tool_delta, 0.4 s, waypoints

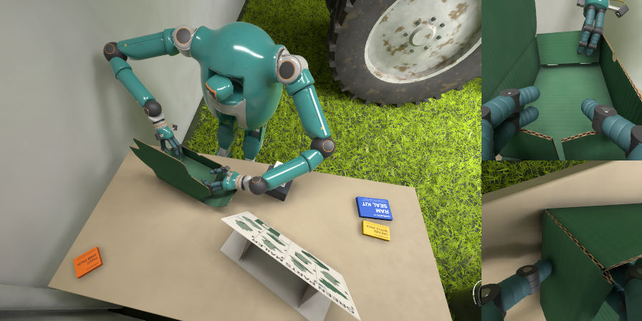R -330 856 611, 26 84 -48, 86 -43 -29, 24, tips 0 -18 144, 12 25 147, -12 22 146. L -140 812 465, -87 34 36, 43 15 89, 42, tips 0 29 145, 12 -30 146, -12 -31 146. Base. Camera 898, 0 83 56, 100 0 0

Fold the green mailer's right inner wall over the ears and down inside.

R499497497494499500482t500509497i500486496m500489497 L495502502500500499501t500502500i500500500m500502500 B500500500
